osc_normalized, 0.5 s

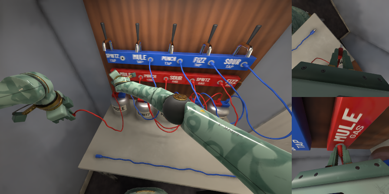R 697 186 266, 87 40 -30, -7 -50 -87, 15. L 398 333 246, 23 9 -97, 83 51 24, 14. Base. Camera 131 -3 615, 72 -1 -69, -2 -100 0

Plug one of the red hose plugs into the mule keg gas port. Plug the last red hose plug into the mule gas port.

[0.000, 0.014, -0.007, 0.003, -0.005, 0.008, 1.00, 0.002, 0.001, -0.001, 0.000, 0.000, 0.000, 1.00, 0.003, 0.001, 0.000]
